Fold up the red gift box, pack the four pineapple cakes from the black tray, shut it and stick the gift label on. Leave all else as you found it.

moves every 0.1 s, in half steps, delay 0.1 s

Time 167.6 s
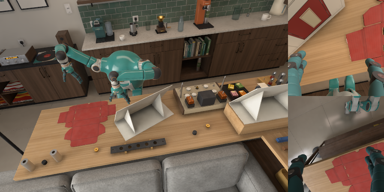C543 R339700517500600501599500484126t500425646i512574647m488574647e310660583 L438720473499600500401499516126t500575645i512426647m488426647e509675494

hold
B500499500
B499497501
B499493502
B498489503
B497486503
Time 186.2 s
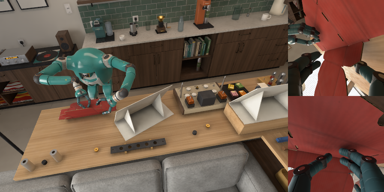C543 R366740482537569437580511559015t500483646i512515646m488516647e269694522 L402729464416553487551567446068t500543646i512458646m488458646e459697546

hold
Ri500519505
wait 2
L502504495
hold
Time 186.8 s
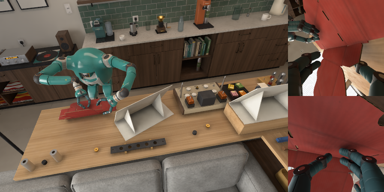C543 R366740482537569437580511559015t500483646i512515646m488516647e269694522 L402729464416553487551567446068t500543646i512458646m488458646e459697546

Ri500520506
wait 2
Ri500520505 L501508496509476490500
L501508497517456481500
L500494517514464485500
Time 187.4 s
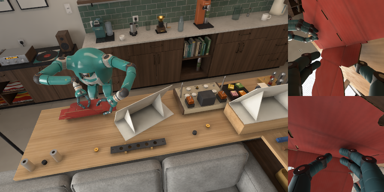C543 R366740482537569437580511559015t500483646i512515646m488516647e269694522 L402730463419556483556567451068t500543646i512458646m488458646e460696547

Ri500521505 L495480534507482495500
L487476541502494506500
L474476539498498513500
L458484530498500518500
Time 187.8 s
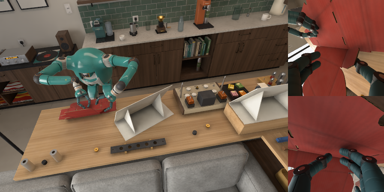C543 R366740482537569437580511559016t500483646i512516646m488516647e269694522 L400726471425560473566567466069t500544646i512458646m488458646e467689558

L448492516498500518500t500498499
L444504499498502513500
L446514485499502509500
L457520475t500498500
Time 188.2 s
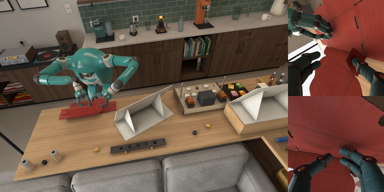C543 R366740482537569437580511559016t500483646i512516646m488516647e269694522 L389725473419551472558573464069t500544645i512458646m488458646e467691556

Ri500521505 L474522469
L484522467
Ri500522505 L488518472
L502498499
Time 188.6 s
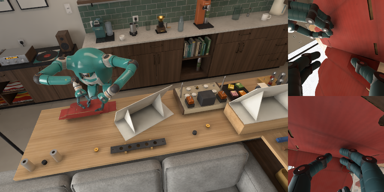C543 R366740482537569437580511559016t500483646i512516646m488516647e269694522 L383729468418550472557574464067t500542645i512458646m488458646e463694550

L518478527
L536468536
L549472529501500496500t500501500
L561484517503500490500
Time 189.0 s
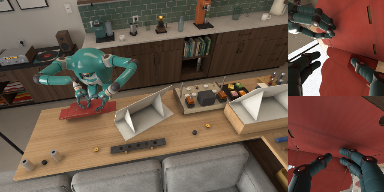C543 R366740482537569437580511559016t500483646i512516646m488516647e269694522 L388724473418550471558573464067t500542645i512458646m488458646e467691558

R501524497503500503500 L564496513504500486500
R505504490512500504500 L549506542503500484500
R510484480524502507500 L530512578503502484500
R519482470539506509500i500518504 L526514597504504494500
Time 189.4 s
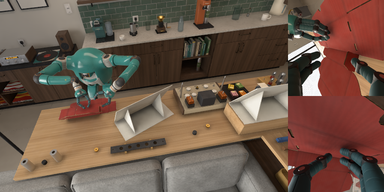C543 R366739481535573441580509559020t500483646i512525649m488516647e271692522 L399724481424559472565567466067t500542645i512458646m488458646e472688568

R521488469552510509500i500499500 L530510596505504507500
R522496471554512508500i500484497 L531510587503506514500
R518502472550512510500i500482496 L529508577502506516500
R516508473543512508500i500486496 L520516576502506516500e512498570
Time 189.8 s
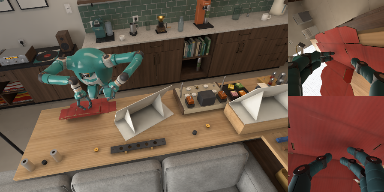C543 R370738476527590466583497555023t500483646i512530651m488516647e283691521 L404726498422557475562570465067t500542645i512458646m488458646e477687582

R514518478536510506500 L505530579502506512500e509500567
R507528485525506504500 L494532568500504506500e505504551
R501532491511504502500 L494520536e503502527
R499532496 Le499498504
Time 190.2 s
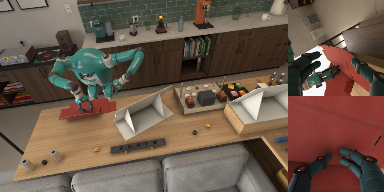C543 R373741472520598491587487547015t500484645i512516647m488516647e302694523 L406731515416550478555575463067t500542645i512458646m488458646e479687597

R501532497
Rt500496502 L503502497503500501500
Rt500495503
Rt500494503
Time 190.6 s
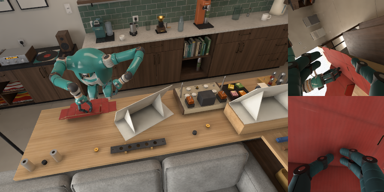C543 R372741471519598490588488547012t500486643i512516646m488516647e302694523 L405731516416550478554576464067t500542645i512458646m488458646e478686597

Rt500493504 L501502496
L499506496
Rt500492504 L485538495
Rt500491505 L466570493
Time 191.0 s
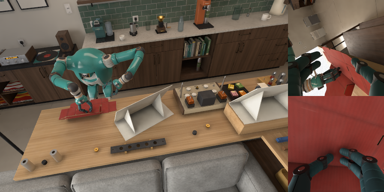C543 R372741471519598490588488547012t500486643i512516646m488516647e303694523 L405731516416550478554576464067t500542645i512458646m488458646e478686597

L435556485
Rt500490505 L410520479500498500500
L411490476
Rt500489505 L431476480
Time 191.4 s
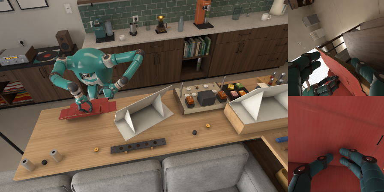C543 R372741471519598490588488547013t500486644i512516647m488516647e303694523 L392741513416550478554576464067t500542645i512458646m488458646e478688586

L461462486
Rt500489505 L487452492
R502532499t500488504 L497448486
L500448477t500496501
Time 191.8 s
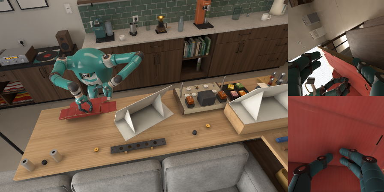C543 R372741472518598490588488547014t500485645i512516647m488516647e303694523 L383734511416550477555576465072t500547645i512458646m488458646e477688581

Rt500488504 L504454464t500494501
L505460456t500493501
Rt500488505 L507470449t500492500e490494472
L508482444t500492500e485490465
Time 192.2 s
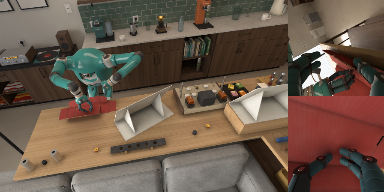C543 R373741472519598490588488547015t500484645i512516647m488516647e303694523 L384724504416550478555576465071t500546646i512458646m488458646e475687576

L510496445t500494500e488500466
Rt500488504 L511508447e489504468
L510516456497500499500t500499500
L507514466t500503500
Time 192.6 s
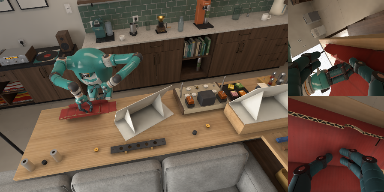C543 R373741472519598490588488547015t500484645i512516647m488516647e303693523 L385724495416550478555576465062t500537645i512458646m488458646e473687570

L501502497t500505500
L496488536t500506500
Rt500489504 L492494560t500507500
Rt500489503 L495508563t500507500
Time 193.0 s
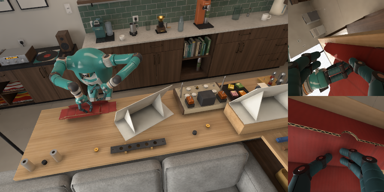C543 R373741472519598490588488547015t500483645i512516647m488516647e303693523 L385723496416550477555576464063t500538645i512458646m488458646e473687572

L515522550499496490500t500505500
Rt500490503 L536528530497490480500
L533520514498492482500t500499500
hold
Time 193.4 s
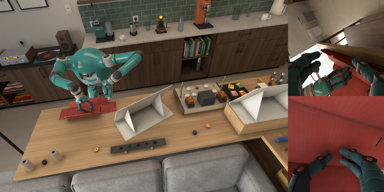C543 R373741472519598490588488547015t500483645i512516647m488516647e303694523 L387727507421556473562571465070t500545645i512458646m488458646e477686583

hold
L501502496500500500500
Rt500490504
L503504497
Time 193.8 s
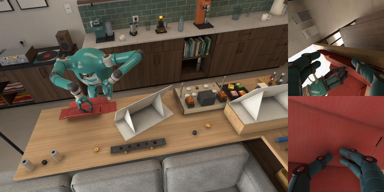C543 R373741472519598490588488547015t500483645i512516647m488516647e303694523 L389728508424558472565568466068t500544645i512458646m488458646e477686584

Rt500491504 L518510490502500493500
L535516479504502488500
L530504466
L517486453501502502500
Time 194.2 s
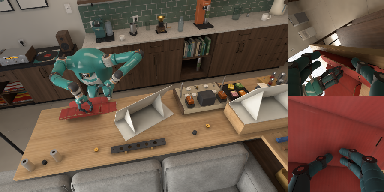C543 R372741472519598490588488547015t500484645i512516647m488516647e303694523 L394729504427563473568565466068t500543645i512458646m488458646e477686582

Rt500491505 L499478449497500510500
L485480446496498514500
L469488454497500516500
L458496464497500516500
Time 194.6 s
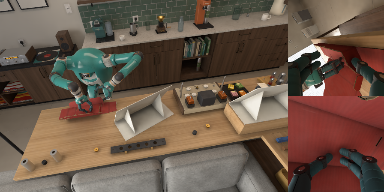C543 R372741472519598490588488547014t500484645i512516647m488516647e303693523 L391725494421555473562570465068t500543645i512458646m488458646e474687574

L448506480498500513500
L447514495499500509500
L457518509
Rt500490503 L467520516
